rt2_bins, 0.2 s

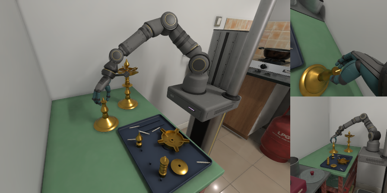R 568 -79 142, 0 -2 -100, 91 42 -1, 31, tips 12 17 104, 18 61 106, 3 61 105. Base. Camera 664 482 467, -44 -76 -48, -88 48 4

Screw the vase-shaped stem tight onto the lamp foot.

0 128 128 128 128 128 184 157 128 128 128 128 128 128 128 128 128 128 128 128
